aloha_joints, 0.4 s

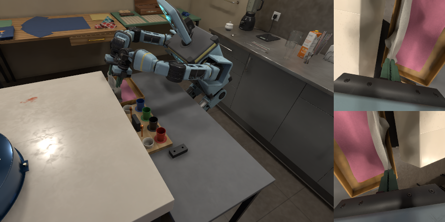R joints 138 22 -90 77 83 -86 -35, 667 -116 913, 34 -1 -94, 94 0 34, 2. L joints 140 11 -94 69 87 -83 -32, 669 46 912, 33 0 -94, -94 0 -33, 2. Torso joints 264. Base. Camera 942 1078 1604, -41 -65 -65, -87 48 7
[2.448, 0.196, -1.646, 1.198, 1.525, -1.454, -0.563, 0.02, 2.401, 0.384, -1.564, 1.344, 1.453, -1.507, -0.606, 0.02, 0.264, 0.000, 0.000, 0.000]

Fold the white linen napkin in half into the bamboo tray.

[2.445, 0.273, -1.674, 1.429, 1.423, -1.401, -0.394, 0.00, 2.383, 0.467, -1.580, 1.563, 1.357, -1.458, -0.457, 0.00, 0.264, 0.000, 0.000, 0.000]
